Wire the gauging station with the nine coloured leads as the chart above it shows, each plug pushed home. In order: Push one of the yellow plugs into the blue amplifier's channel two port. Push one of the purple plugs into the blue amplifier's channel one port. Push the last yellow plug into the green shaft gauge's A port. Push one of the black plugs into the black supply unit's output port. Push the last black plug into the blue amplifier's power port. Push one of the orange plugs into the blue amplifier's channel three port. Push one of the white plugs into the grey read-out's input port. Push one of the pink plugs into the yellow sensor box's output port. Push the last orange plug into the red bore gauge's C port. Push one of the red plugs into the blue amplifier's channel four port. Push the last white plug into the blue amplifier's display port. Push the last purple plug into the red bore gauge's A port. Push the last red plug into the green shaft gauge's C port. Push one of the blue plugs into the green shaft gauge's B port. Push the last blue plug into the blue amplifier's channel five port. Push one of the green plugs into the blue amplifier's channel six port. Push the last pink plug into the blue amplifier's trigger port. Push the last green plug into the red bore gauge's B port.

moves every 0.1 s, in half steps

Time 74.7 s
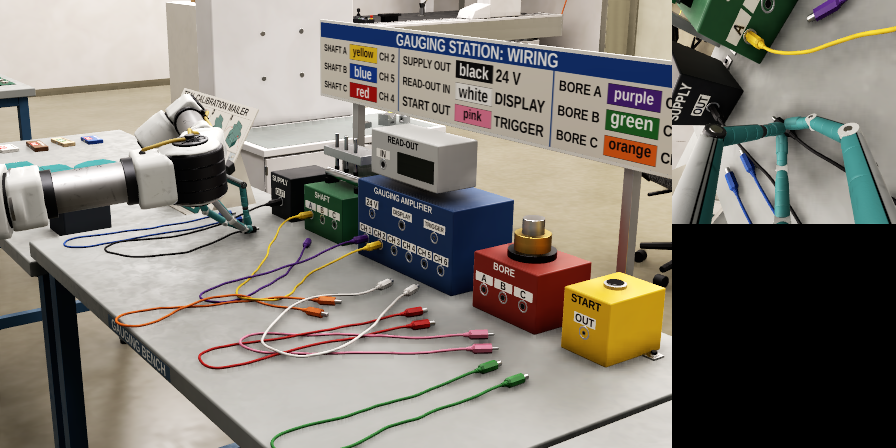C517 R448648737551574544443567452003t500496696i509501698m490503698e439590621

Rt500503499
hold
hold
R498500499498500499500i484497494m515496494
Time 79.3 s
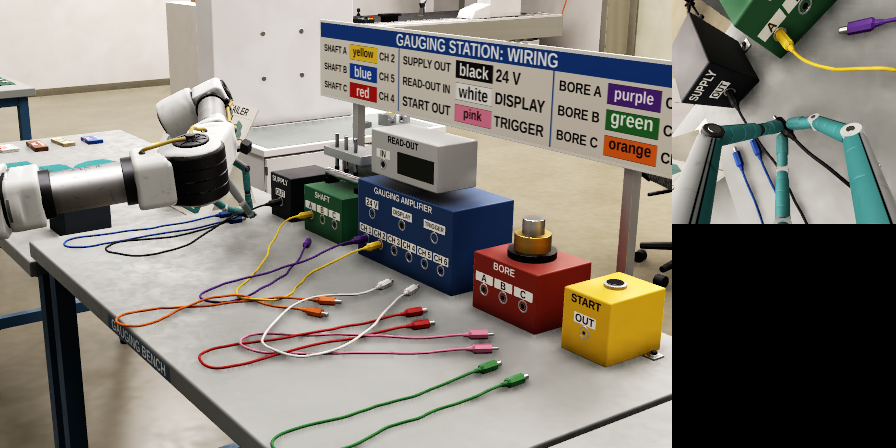C517 R449640738536579549453561436008t500492698i511504699m489504699e440588615

R502490494501502498500t500510496i476491489m524491489
R508476484503504497500t500511496i475490489m526490489
R522466465504508495500i474490488m526490488
R538462443506512494500
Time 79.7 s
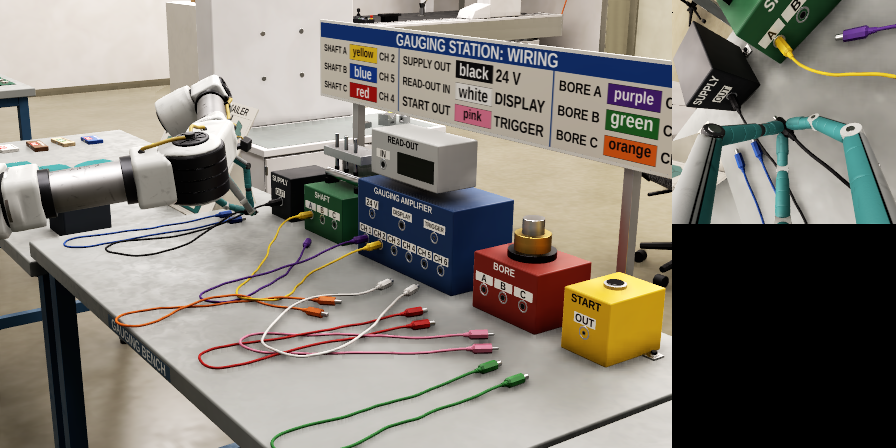C517 R450637736538578549453562438007t500493697i510504698m490504699e441587613

R551468422507516492500
R563474407507516492500i474491488m527491488e511492403
R568480398507516492500e508496395
R573484396507516492500e504502392
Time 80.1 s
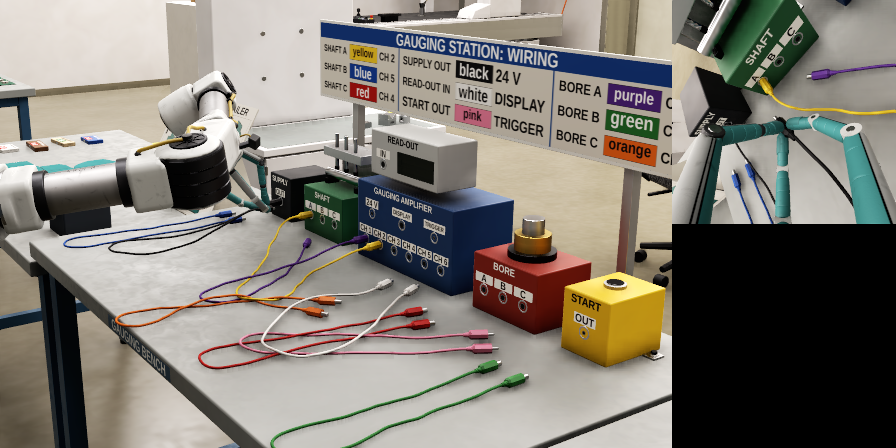C517 R460633722545574549451567444006t500493697i510504698m490504699e442585599

R573486396507516492500e500508392
R573486396507518492500t500509497i473492488m527491488e495510393
R573486396507518492500e490512396
R575486396508518490500e487512401
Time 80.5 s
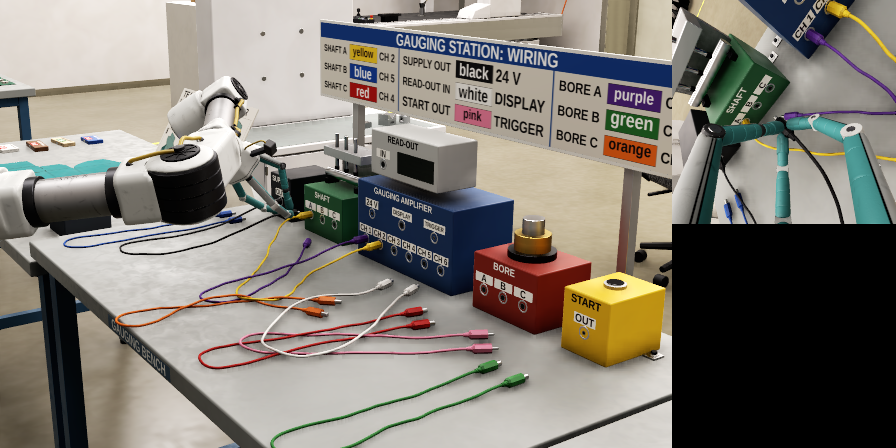C517 R473630705553570548449571452006t500494697i510504698m490504699e442586582

R576486399508516490500t500508497i474492489m527493489e483516404
R581486403508516490500i474493489e480514407
R582486413507516492500m527493488e482514422
R582486432508516490500e485512444
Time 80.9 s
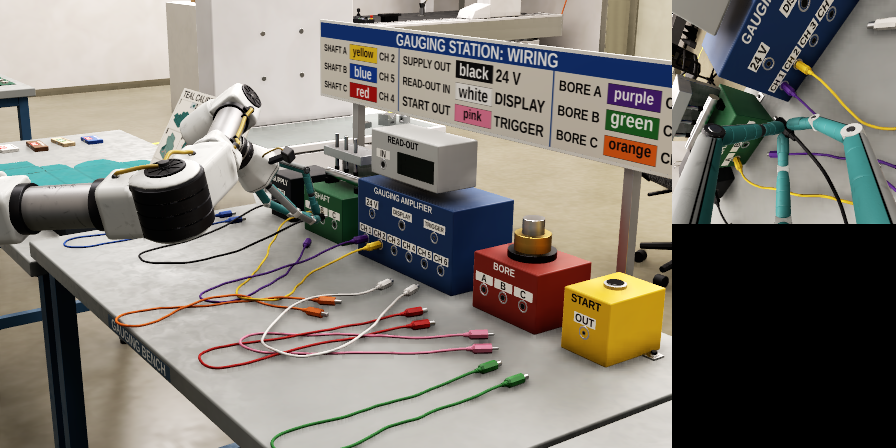C517 R487628689561565546449576460006t500494697i510505698m490505699e439587567

R573490459507516492500i473493489
R561492487507514492500t500507498
R542492506504512493500
R525494513
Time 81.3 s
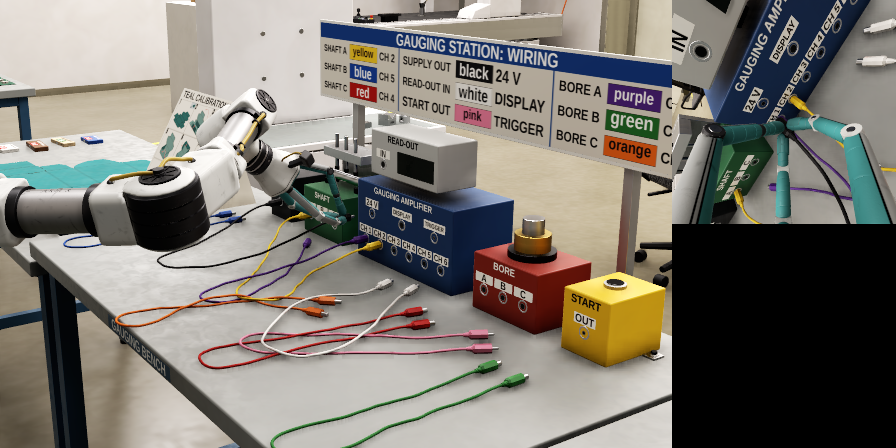C517 R498627683566561543449579467007t500494697i510505698m490505699e439589565

R513496511m528493488
Rt500506498i473493488
hold
hold
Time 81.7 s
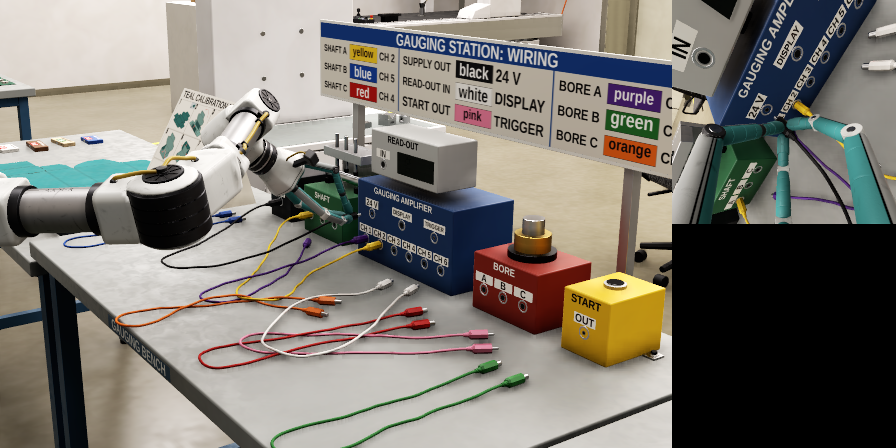C517 R501626685568560542449580468007t500494697i510505698m490505699e439589566

Ri472494488
Rt500505498
hold
R501496504500498500500m528494488
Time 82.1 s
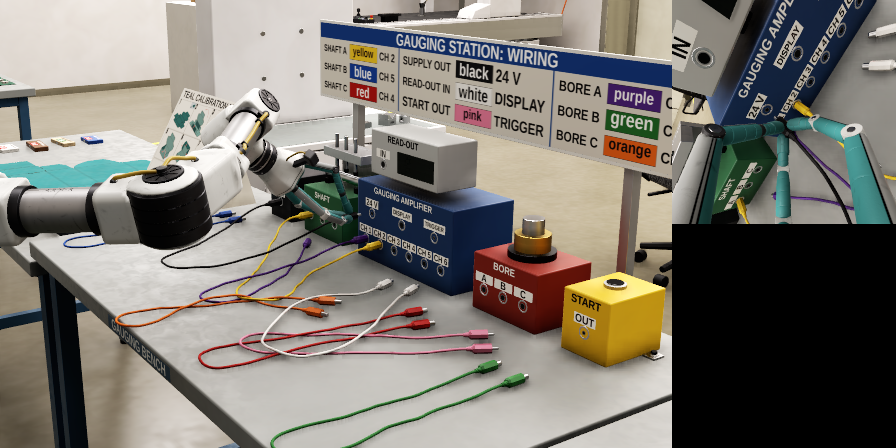C517 R501627685568560542449580468007t500494697i510505698m490505699e439589566

R506494506499498502500t500505499
R511494510m529494487
R513494513t500504499
R519498519
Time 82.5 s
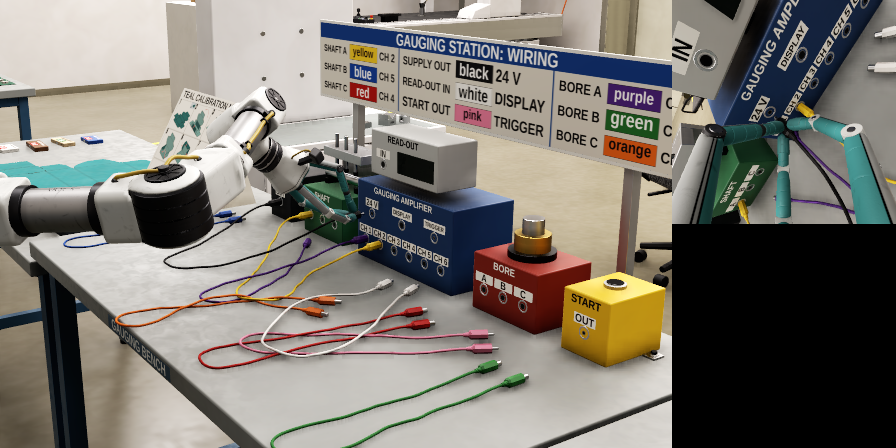C517 R503626686567560542449580468007t500494698i510505698m490505699e440589568

R523502525
R522506522
R516504516
R508500509
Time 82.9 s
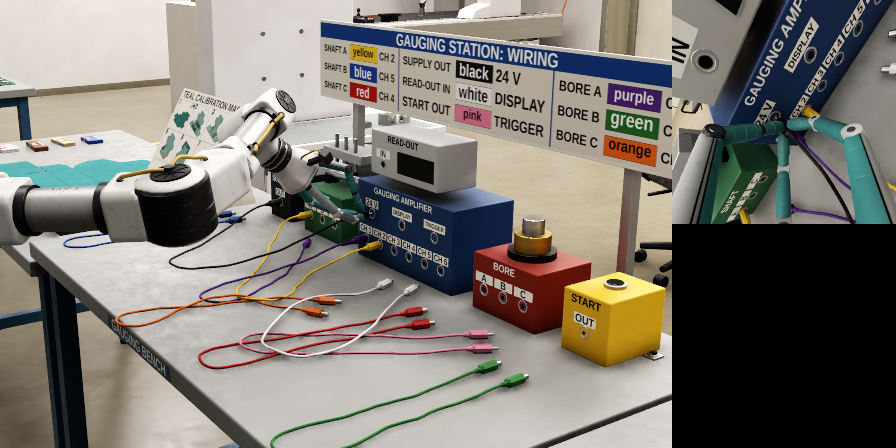C517 R506627689567561542449580468007t500494698i510505698m490505699e440589571

R504496508i471494487
R504496506
R506496506
hold
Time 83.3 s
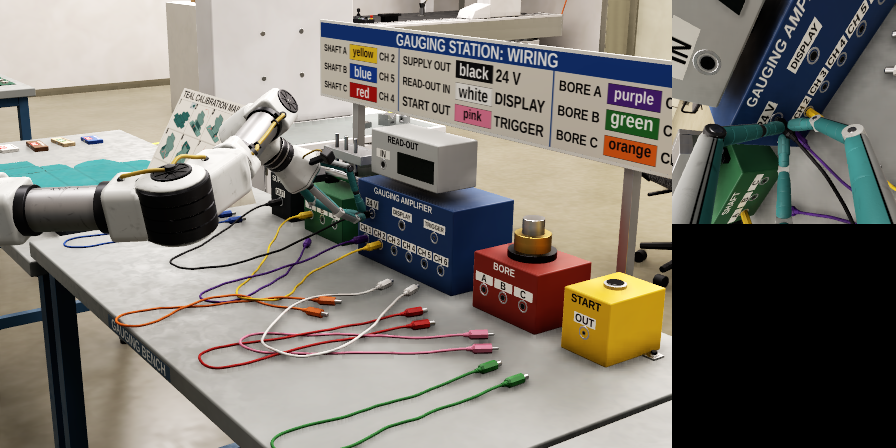C517 R507627690567561542449580468007t500494697i510506698m490506698e441590572

hold
hold
Rt500506498i464488483m537488482
R503496503t500510496i459485478m542485477
R506496506t500511496i458485477m543485476
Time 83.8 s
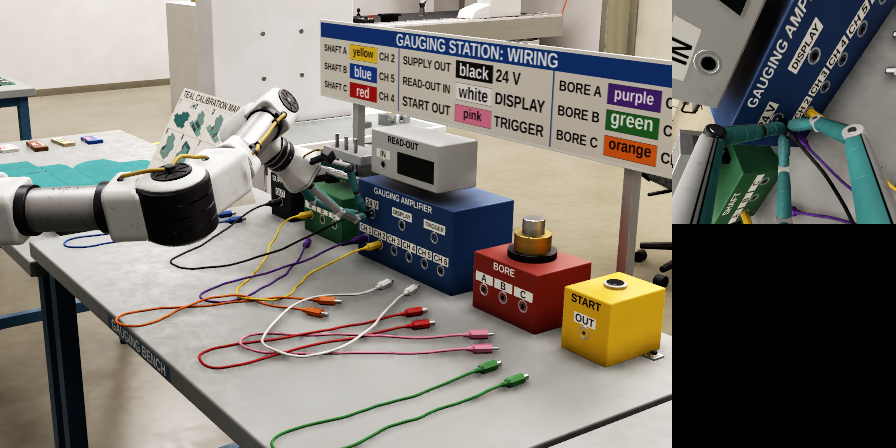C517 R507627690567561542449579468006t500496697i510506698m490506698e441590572

R508496507t500510496i460487479m540487479
R512496508t500509497i461487480
R516496509
R519496513t500508497
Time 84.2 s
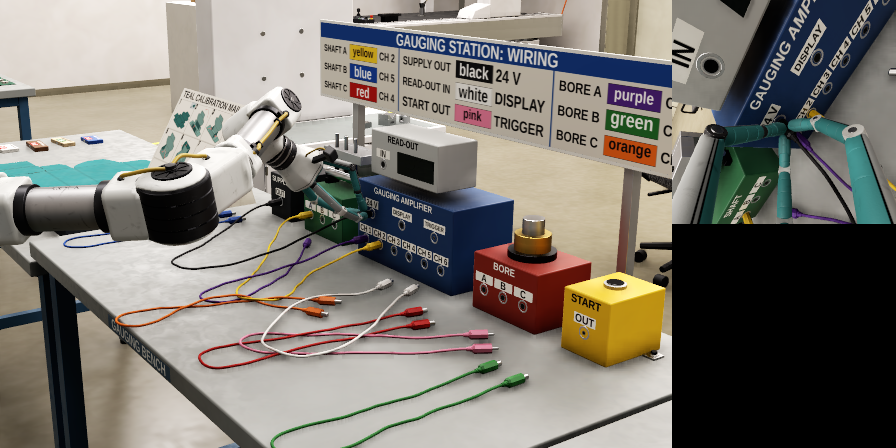C517 R508626691567561542449579468005t500497696i510507698m490507698e441589573

R521496513i460487480
R513498511t500506498m540486479
R503498503
R498498499t500517491i467478482m533479482e499498491
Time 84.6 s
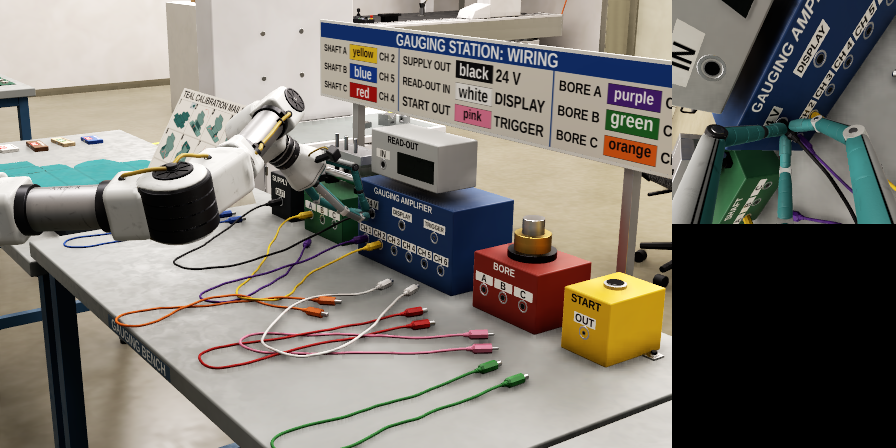C517 R509627691567561542448579467006t500498696i510508698m490508698e441590574

R494498498m533479483
Ri467480482
Rt500516493
Ri466483483m534483483
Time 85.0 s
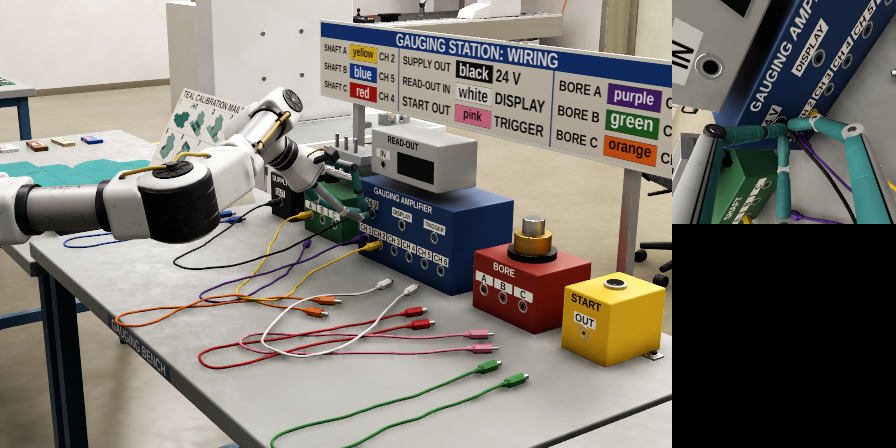C517 R509627691567561542449580468004t500498695i510506698m490505698e441589573

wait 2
Rt500508497i482491493m518491493
Rt500499500i500499500m500499500
Ri501500500m499500500
R497498501t500498500i501500500m499500500
Rt500498500i501501499m499501499
Rt500497500i502501499m499501499
Rt500487502i508505500m492505500
Rt500481503i511507501m489507501
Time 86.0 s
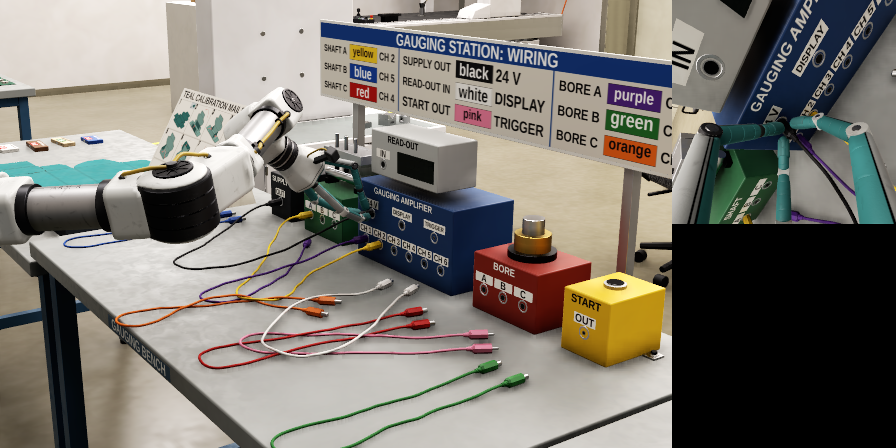C517 R509627691567560542449580468012t500494695i514507698m486507698e441589573

Rt500483503
Rt500490502
Rt500492502
Rt500492502
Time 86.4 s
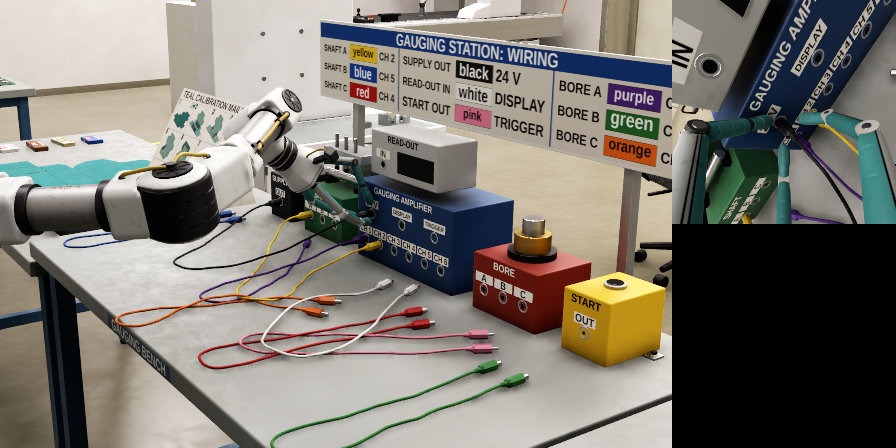C517 R509627691567561542449580468039t500478698i524514699m476514699e441589573

R497496501t500490502
R497494501t500489502
R494488498t500489503
R491480497t500489503
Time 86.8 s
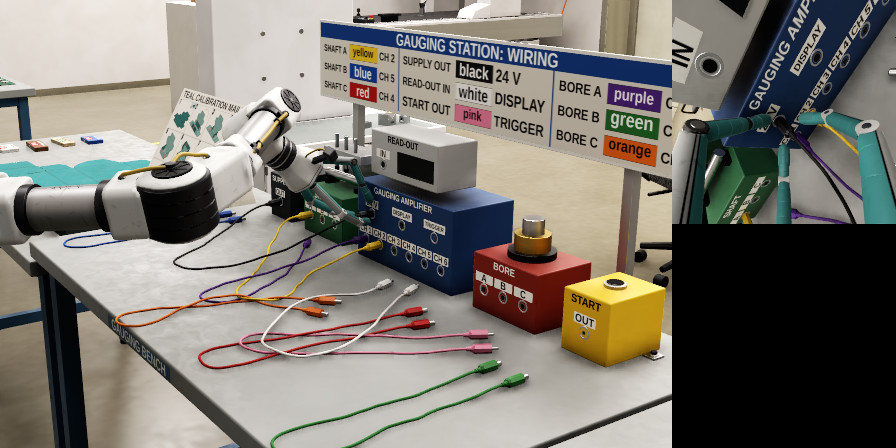C517 R508626690567561542449580468041t500475699i524514699m476514699e441589573

R482464490500504500500t500489502
R470448484501512504500t500490502
R454446468499524508500
R438462446501536511500t500502500
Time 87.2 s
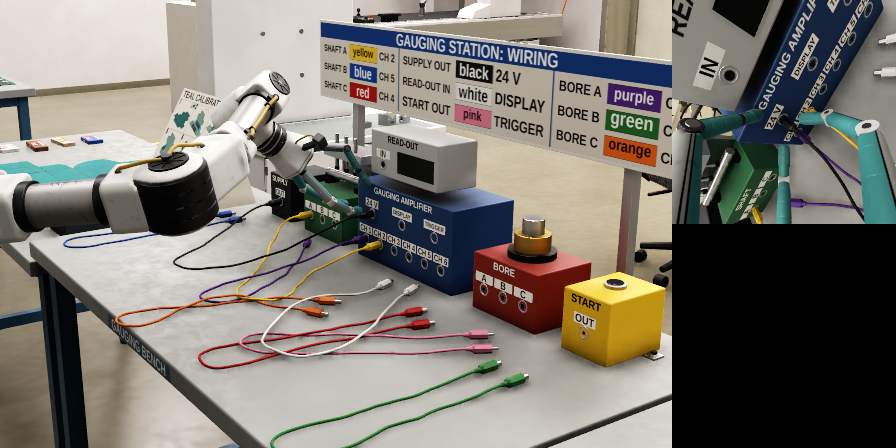C517 R505620688568562539446579471048t500464701i524514699m476514699e440586572

R431486422500544513500t500507498
R431508403499550515500t500507498e490480473
R436522394499550515500
R439528391499550515500t500502500
